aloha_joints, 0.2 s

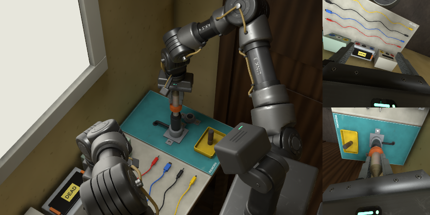R joints -40 133 12 108 -46 20 -146, 456 -487 193, 0 0 -100, 98 22 0, 24. L joints 146 -8 -131 99 -30 47 -157, 457 -11 356, 0 0 -100, 0 100 0, 110. Torso joints 729. Camera -5 590 1591, 27 -57 -78, -91 -41 -2
[2.553, -0.143, -2.294, 1.736, -0.524, 0.829, -2.743, 1.00, -0.695, 2.325, 0.206, 1.891, -0.811, 0.346, -2.553, 0.22, 0.729]

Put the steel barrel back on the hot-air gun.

[2.553, -0.142, -2.294, 1.738, -0.524, 0.828, -2.743, 1.00, -0.751, 2.314, 0.210, 1.892, -0.777, 0.298, -2.546, 0.00, 0.729]
